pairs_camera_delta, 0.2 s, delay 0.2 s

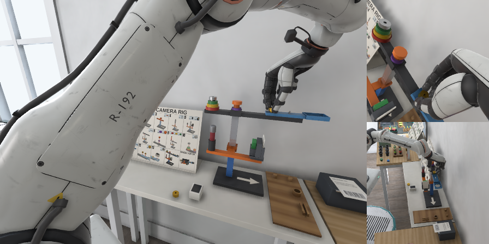R 327 -58 590, -4 95 32, -14 -32 94, 14, tips 30 47 178, 26 89 178, 4 77 177, -14 59 88, -31 57 79. Camera 481, 1 -95 -31

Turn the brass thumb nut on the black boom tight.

position x=-1 y=+0 z=+0 rotation rx=-0.1 ry=+0.0 rz=+0.1 grip=+9 thumb thumb_x=-11 thumb_y=-4 thumb_z=-1 index index_x=+12 index_y=-2 index_z=-1 middle middle_x=+4 middle_y=+13 middle_z=+0 ring ring_x=+0 ring_y=+0 ring_z=+0 little little_x=+1 little_y=+0 little_z=+0
